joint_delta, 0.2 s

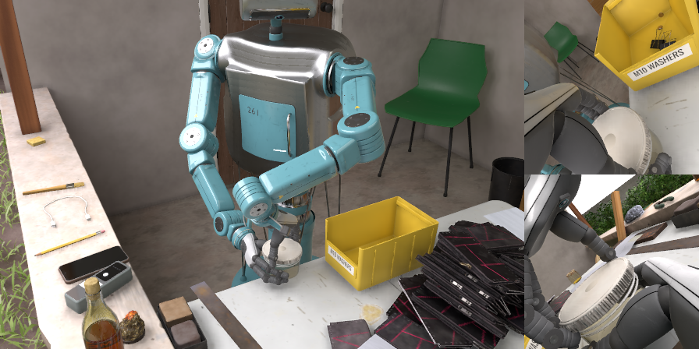R joints 56 -13 -92 40 -143 -19 -81, 467 274 35, -27 95 -17, 96 27 -1, 72, tips 16 3 126, 20 92 126, 4 89 125. L joints 93 34 -103 71 111 -101 -145, 473 264 73, 1 -1 -100, 100 -1 1, 86, tips 18 3 125, 20 -98 125, 3 -97 126. Torso joints 241. Camera 1339 801 816, -73 -50 -46, -56 83 -1

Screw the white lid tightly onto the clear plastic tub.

R505499492496498494508485t500537498i500477501m500484498 L501493498501488489471486t497453496i500533500m501513500
